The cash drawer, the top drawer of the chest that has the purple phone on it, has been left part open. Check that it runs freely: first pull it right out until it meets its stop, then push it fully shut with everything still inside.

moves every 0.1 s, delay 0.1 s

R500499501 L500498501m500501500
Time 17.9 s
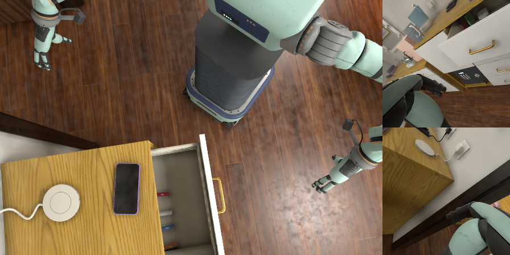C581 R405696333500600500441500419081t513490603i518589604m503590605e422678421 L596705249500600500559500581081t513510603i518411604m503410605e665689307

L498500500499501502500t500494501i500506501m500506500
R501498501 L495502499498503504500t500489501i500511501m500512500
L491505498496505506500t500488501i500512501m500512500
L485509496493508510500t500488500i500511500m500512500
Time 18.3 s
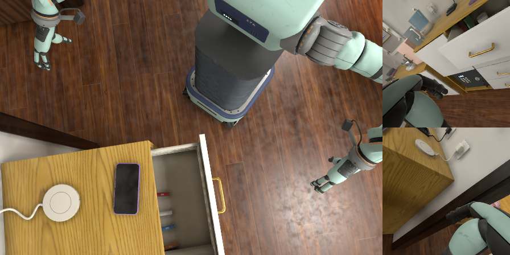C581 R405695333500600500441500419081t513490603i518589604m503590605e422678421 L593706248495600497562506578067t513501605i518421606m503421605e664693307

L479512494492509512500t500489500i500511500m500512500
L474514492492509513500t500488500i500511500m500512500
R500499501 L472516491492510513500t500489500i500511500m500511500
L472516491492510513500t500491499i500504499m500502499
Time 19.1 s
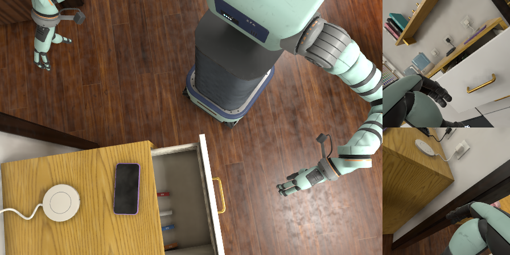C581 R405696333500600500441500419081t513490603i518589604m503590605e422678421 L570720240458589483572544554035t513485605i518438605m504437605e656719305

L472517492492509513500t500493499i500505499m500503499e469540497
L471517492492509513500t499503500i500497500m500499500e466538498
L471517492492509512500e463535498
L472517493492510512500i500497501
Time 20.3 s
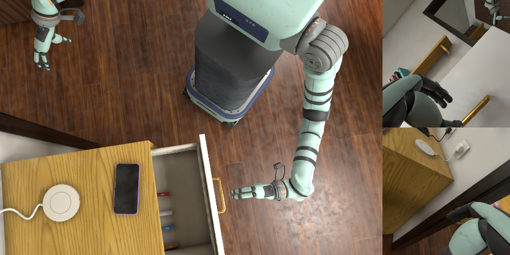C581 R405696333500600500441500419081t513490603i518589604m503590605e422678421 L538738232414550487549587507031t512482604i518439606m504438605e613753303

hold
hold
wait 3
L502498501
hold
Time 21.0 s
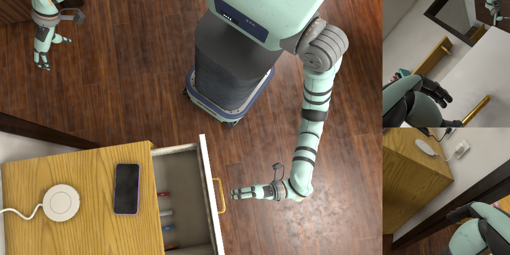C581 R405696333500600500441500419081t513490603i518589604m503590605e422678421 L538738232414550487549587507031t512482604i518439606m504438605e613753303

L502498501
hold
hold
L496501500
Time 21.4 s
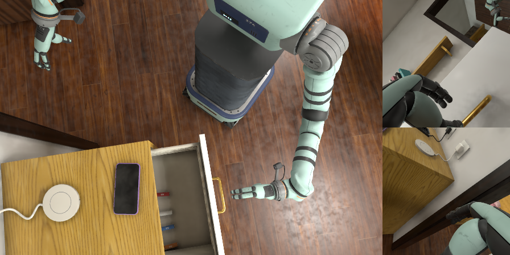C581 R405696333500600500441500419081t513490603i518589604m503590605e422678421 L538738232414550487549587508031t512482604i518439606m504438605e613753303

L491504499t500498500i500504499m500502500
L487506499t500496500i500506499m500504500
L484507499t500493500i500505500m500507500
L483508498t500490500i500504500m500510500
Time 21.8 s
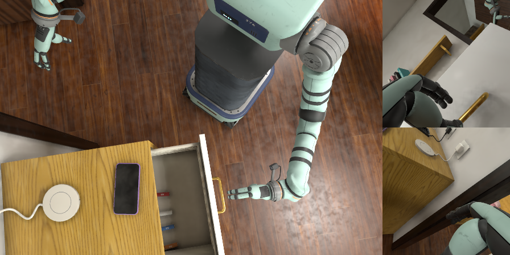C581 R405696333500600500441500419081t513490603i518589604m503590605e422678421 L533740232414550487549587507025t512480604i518443605m504441605e609754302

L484508498t500497500i500504500m500505500
L487506499t500497500i500505500m500505500
L491504500t500497500
L496502500t501494498i500503499m500502499
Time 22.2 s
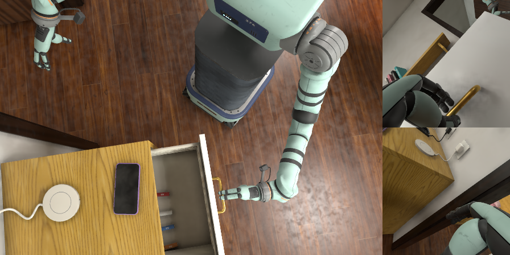C581 R405696333500600500441500419081t513490603i518589604m503590605e422678421 L527744231414549487549587508013t513474604i518448605m504449605e604755301

Lt500500501i500501500m500501500
Lt500497499i500503499m500501499
Lt501490497i500507498m500504499
Lt500497500i500503500m500504500
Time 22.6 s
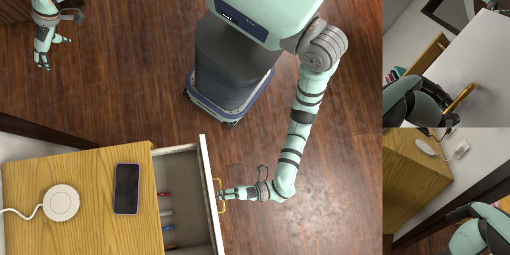C581 R405696333500600500441500419081t513490603i518589604m503590605e422678421 L526745231414550487549587508005t513469603i518452604m504451604e604755301

Lt500504501i500501501m500503501
Li500496501m500503501
Lm500504501
Lt500494499i500503499m500501499
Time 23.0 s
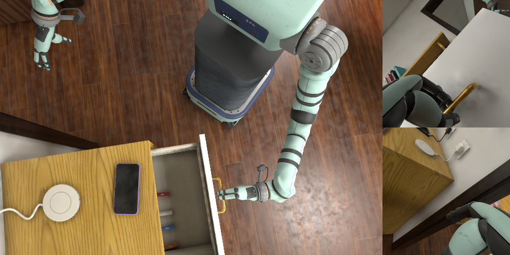C581 R405696333500600500441500419081t513490603i518589604m503590605e422678421 L526745231414550487549587507006t513472604i518452605m504455605e604755301

Lt502481494i499513496m500504497
Lt503471486i499520491m500507494
Lt504473485i499518491m501509494
Lt503474486i499517491m501509496
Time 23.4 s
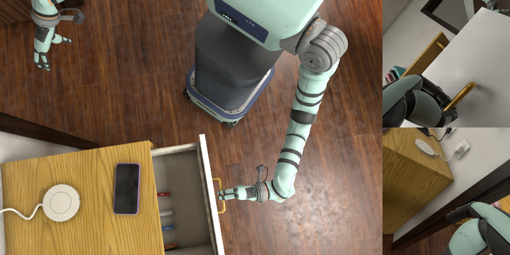C581 R405696332500600500441500419081t513490603i518589604m503590605e422678421 L525746231414550487549587508000t513464602i516457603m504458603e603755301

Lt503477487m501507497
hold
L505495501t503476486i498516491m499506497
L506495502
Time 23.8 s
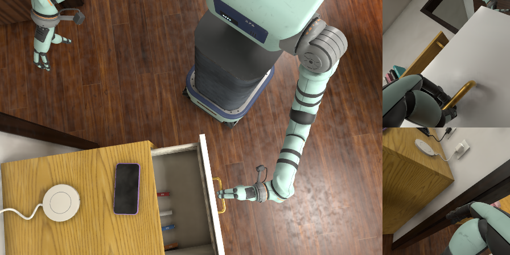C581 R405696332500600500441500419081t513490603i518589604m503590605e422678421 L525746231414550487549587508000t514464602i518458603m505460603e603755301

L507495502
L509494502
L513494503
L521494504t503475486i498517491m502506496
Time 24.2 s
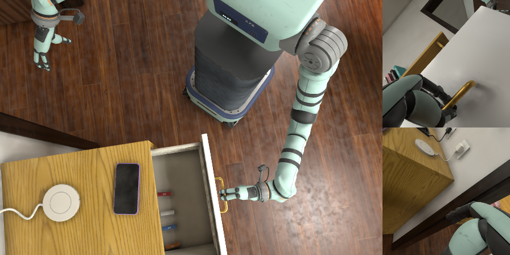C581 R405696332500600500441500419081t513490603i518589604m503590605e422678421 L527746231414550487549587508000t513463602i518458603m503461603e604755302

L529494505
L536494506
L540495506
L541495506
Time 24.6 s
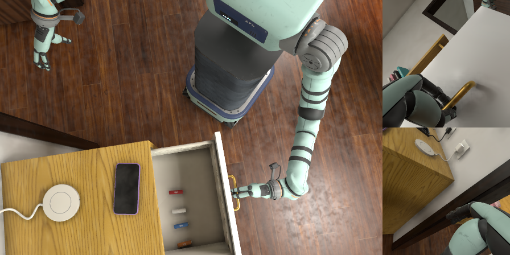C581 R405696333500600500441500419081t513490603i518589604m503590605e422678421 L541746233414550487549587508000t513464602i517458603m502461602e614755306

L541495506
L540495506
L538495506
L534495505i499517491m502507496
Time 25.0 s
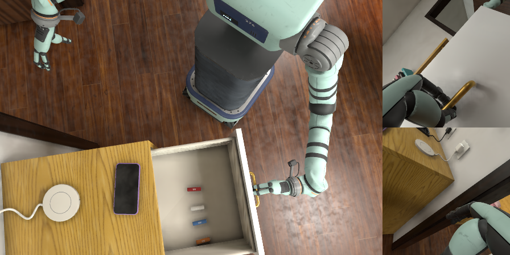C581 R405696332500600500441500419081t513490603i518589604m503590605e422678421 L557746236414550487549587508000t512464602i517458603m502461602e623753311

L528495504
L522495503
L517495502
hold
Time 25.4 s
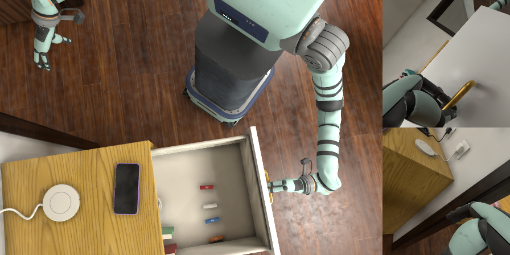C581 R405696332500600500441500419081t513490603i518589604m503590605e422678421 L565746237414550487549587508000t513464602i518459604m503462602e627752312

L505495501
Lt502475486i498517490
hold
L504495501m501507495
L506495501
L508495501
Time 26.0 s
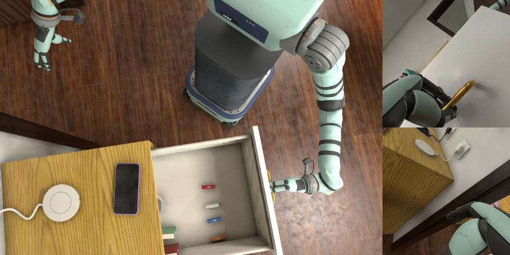C581 R405696332500600500441500419081t513490603i518589604m503590605e422678421 L566746237414550487549587508000t513464602i518459604m504462602e628751313

L509495501
L510495502t502475487m500505498
L510495502
L509495501
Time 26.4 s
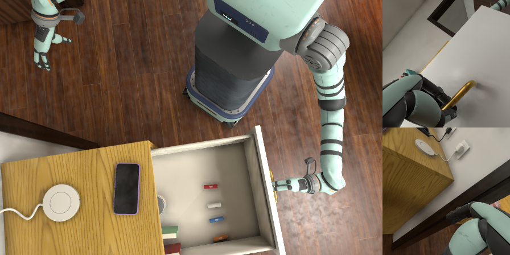C581 R405696332500600500441500419081t513490603i518589604m503590605e422678421 L569746238414550487549587508000t512464602i518459604m504462603e629751314

L509495501
L509495501
L511495502t503474486i498519490m501506496
L513495502500500500500
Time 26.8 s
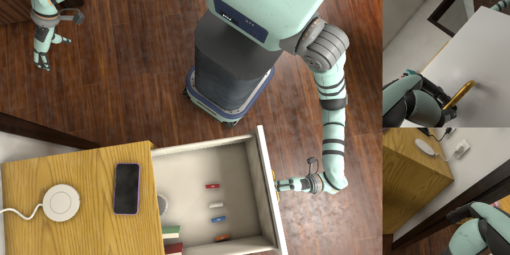C581 R405696332500600500441500419081t513490603i518589604m503590605e422678421 L570746238414550487549587507000t513464603i518458604m503462603e630750314

L502498501t504473485i498519490
hold
Lm500507496
Li498520489
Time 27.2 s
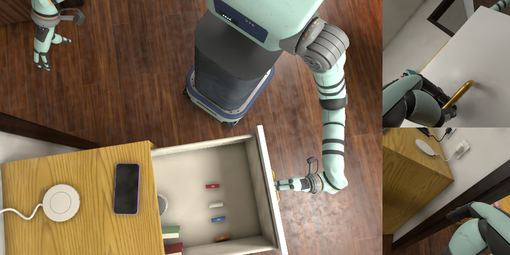C581 R406695332500600500441500419081t513490603i518589604m503590605e422678421 L570746238414550487549587508000t513462603i518457605m504462603e629751314

Lt504474485
L504497501
L503497501
L498498500
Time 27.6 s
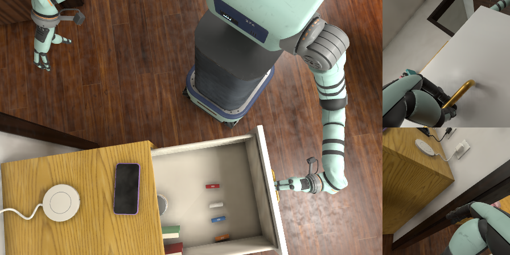C581 R405696332500600500441500419081t513490603i518589604m503590605e422678421 L570746238414550487550586508000t513462603i518457605m504462603e630750314

L492499499
L482500498
L472501496
L463500495
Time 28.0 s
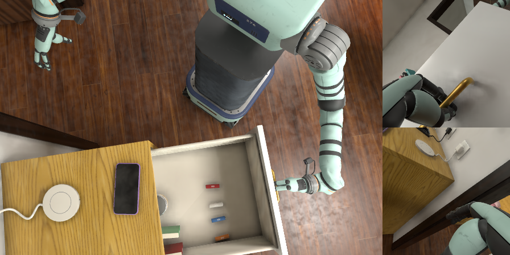C581 R406695332500600500441500419081t513490603i518589604m503590605e422678421 L565747237414550487549587508000t512461602i518460604m504462603e625752312

R499500501 L457500494
L455499494
L454498494
L454498494i498516491
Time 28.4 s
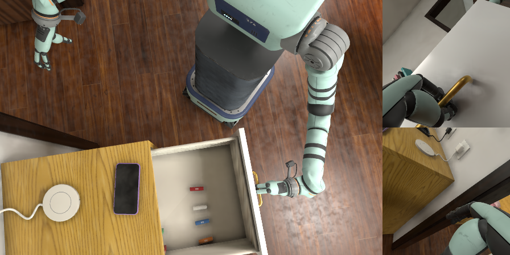C581 R406696332500600500441500419081t513490603i518589604m503590605e422678421 L549747234414550487549587508000t512461602i518461603m504462603e617754308

L455498495
L455498495
L455498494
L454498494
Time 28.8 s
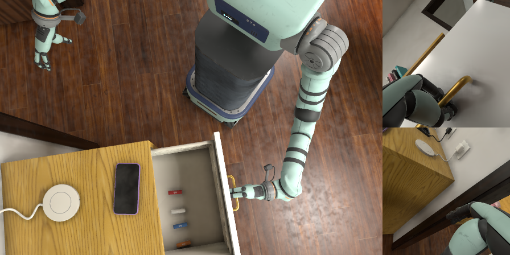C581 R406696332500600500441500419081t513490603i518589604m503590605e422678421 L530747231414550487549587508000t512461602i518461603m504462603e606755303

L454498495
L455498495
L456498495
L458497495
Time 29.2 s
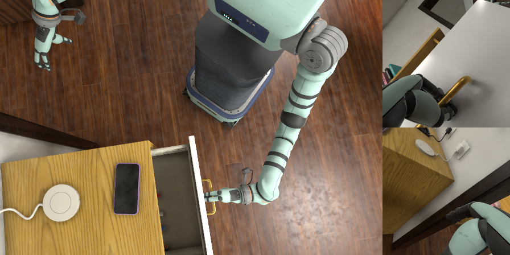C581 R406696332500600500441500419081t513490603i518589604m503590605e422678421 L508747228414550487549587508000t512461602i518462603m504462603e589753296

L461497496
L466497496
L471498497
L477498498
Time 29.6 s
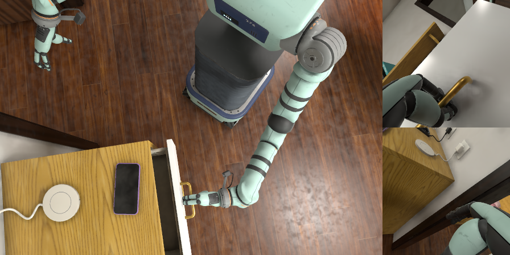C581 R406696332500600500441500419081t513490603i518589604m503590605e422678421 L494747226414550487549587507000t512461602i518462603m504462603e580751293

L483498499
L488498500
L491498501
L493498501
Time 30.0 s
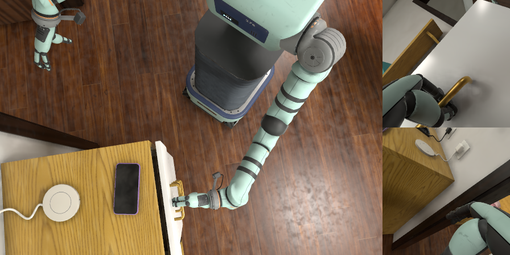C581 R406696332500600500441500419081t513490603i518589604m503590605e422678421 L487747225414550487549587507000t512461602i518462603m504462603e574748291

L494498501
L494497501
L494498501e497496495
L494498501e499496494
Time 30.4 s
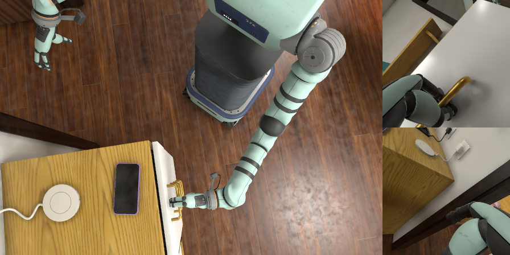C581 R406696332500600500441500419081t513490603i518589604m503590605e422678421 L485747225414550487549587508000t512461602i518462603m504462603e573747291

L496498501e499496495
L496498501e498496496
R499499501
hold
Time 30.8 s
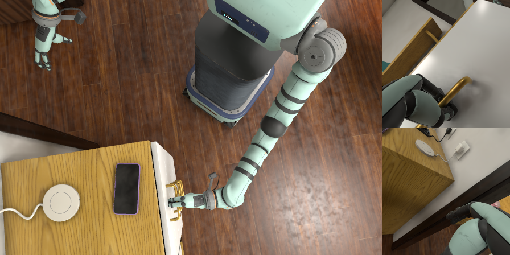C581 R406695332500600500441500419081t513490603i518589604m503590605e422678421 L484747224414550487549587508000t512461602i517462603m504462603e573747290

hold
L500497501t504476487i498514492m500505497
L503497502t502493498i500498501m499491503
L504496502t500527505i501470505m499465505
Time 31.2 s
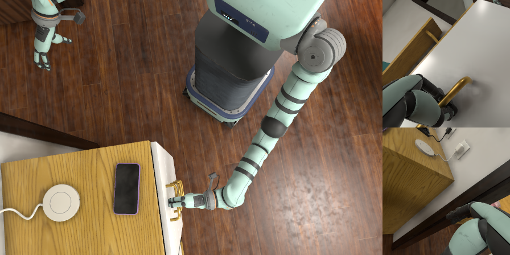C581 R405696332500600500441500419081t513490603i518589604m503590605e422678421 L484747225414550487549587508000t512460602i518461604m504461603e574747290

L505494502t499546502i501456502m500454503
L505493503t500548500i501457501m499451500
L503493503t501531496i500459496m501457496
L503491502i499460490m500465494
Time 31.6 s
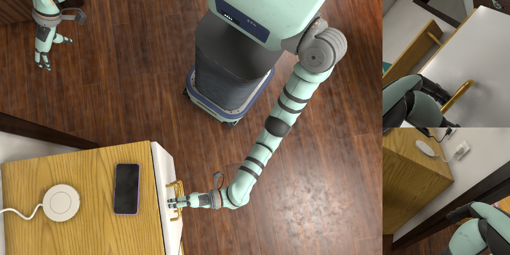C581 R406695332500600500441500419081t513490603i518589604m503590605e422678421 L489746225414550487549587508067t511506605i518429608m503425606e578748290

L507489503i499464487m501470493
L517485505i499473487m500477494
L529480506i500496498m500485496
L540476507i500511506m500506503
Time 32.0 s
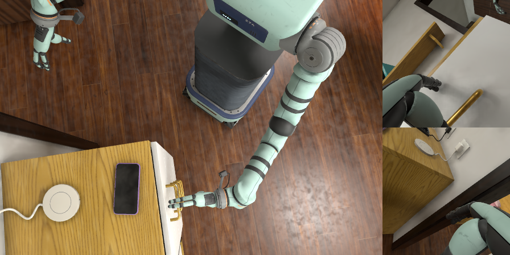C581 R405696333500600500441500419081t513490603i518589604m503590605e422678421 L494741226414550487550587507081t512511603i517396596m504395600e582749291

R503497501 L544475507i501514507m499515505
R502498501 L542476507i501511505m499515505
L538477507
L531481506i500502501
